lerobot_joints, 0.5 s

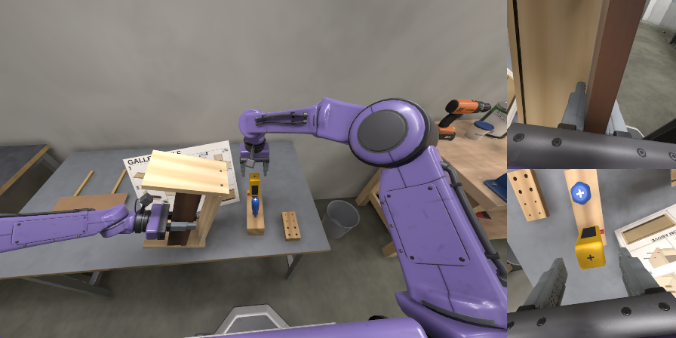R joints 123 -1 36 70 -12 -74 61, 575 -42 255, -1 0 -100, 4 100 0, 70. L joints 133 59 7 117 37 -50 56, 407 170 221, 8 -93 -36, -99 -10 3, 19. Torso joints 828. Base. Camera 131 -5 762, 67 -5 -74, -8 -100 0
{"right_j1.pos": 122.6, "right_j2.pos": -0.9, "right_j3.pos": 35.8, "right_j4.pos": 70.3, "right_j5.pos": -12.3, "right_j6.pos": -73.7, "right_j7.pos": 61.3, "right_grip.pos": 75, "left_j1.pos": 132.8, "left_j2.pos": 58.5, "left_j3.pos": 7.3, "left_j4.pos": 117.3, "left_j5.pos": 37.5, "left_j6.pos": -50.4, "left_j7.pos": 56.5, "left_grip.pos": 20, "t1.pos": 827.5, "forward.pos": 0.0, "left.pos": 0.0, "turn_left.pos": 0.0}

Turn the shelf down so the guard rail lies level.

{"right_j1.pos": 122.9, "right_j2.pos": -0.8, "right_j3.pos": 35.7, "right_j4.pos": 70.8, "right_j5.pos": -12.4, "right_j6.pos": -73.3, "right_j7.pos": 61.3, "right_grip.pos": 75, "left_j1.pos": 148.8, "left_j2.pos": 40.7, "left_j3.pos": -3.7, "left_j4.pos": 123.5, "left_j5.pos": 30.6, "left_j6.pos": -39.2, "left_j7.pos": 65.2, "left_grip.pos": 1, "t1.pos": 827.9, "forward.pos": -0.1, "left.pos": 0.0, "turn_left.pos": 0.0}
